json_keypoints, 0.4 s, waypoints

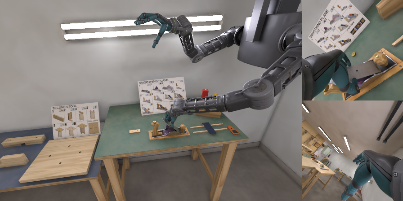R 720 127 651, 75 34 -57, 52 24 82, 96, tips 15 -12 123, 21 106 124, 4 106 125, -13 107 122. L 595 54 80, 22 4 -98, -1 100 4, 28, tips 17 -17 107, 16 -76 108, 6 -45 63, -10 -43 56. Base. Camera 776 790 680, -7 -88 -47, -99 11 -5
{"right": {"points": [630.4, 85.2, 719.3, 689.8, 112.7, 603.2, 749.9, 140.5, 698.5], "thumb": [15.0, -12.1, 123.1], "index": [21.1, 105.7, 124.2], "middle": [4.0, 106.4, 125.3], "ring": [-12.5, 106.7, 121.6]}, "left": {"points": [569.3, 49.7, 196.6, 595.3, 78.3, 80.5, 595.6, 30.1, 78.7], "thumb": [16.5, -17.5, 107.5], "index": [16.3, -76.3, 108.3], "middle": [6.4, -45.2, 63.2], "ring": [-9.9, -42.9, 55.9]}, "base": [0.0, 0.0, 0.000]}

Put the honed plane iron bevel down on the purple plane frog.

{"right": {"points": [630.5, 85.2, 719.4, 690.0, 112.7, 603.3, 750.0, 140.5, 698.6], "thumb": [14.9, -12.0, 123.1], "index": [21.1, 105.6, 124.2], "middle": [3.9, 106.3, 125.3], "ring": [-12.6, 106.7, 121.6]}, "left": {"points": [572.9, 49.5, 194.4, 598.8, 70.4, 77.9, 599.1, 37.5, 76.7], "thumb": [16.6, -26.1, 105.2], "index": [17.5, -68.0, 105.4], "middle": [6.4, -45.2, 63.1], "ring": [-9.9, -42.9, 56.7]}}
